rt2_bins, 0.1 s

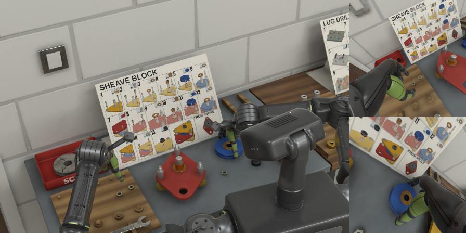R 523 -38 26, -1 0 -100, 100 4 -1, 96, tips 15 -12 123, 24 106 124, 6 106 126, -10 40 66, -22 39 60. L 384 372 148, 2 -31 -95, -100 -8 0, 26, tips 15 -18 125, 15 -75 125, 6 -43 74, -10 -40 66, -22 -39 59. Base. Camera -752 471 1178, 78 -19 -60, -28 -96 -5

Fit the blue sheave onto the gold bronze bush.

0 128 128 126 128 128 128 0 128 128 128 128 128 128 128 128 128 128 128 128 128 128 128 128 128 128 128 128 128 187 128 128 128 128 128 128 128 128 128 128 128 128 128 128 128 128 128 128
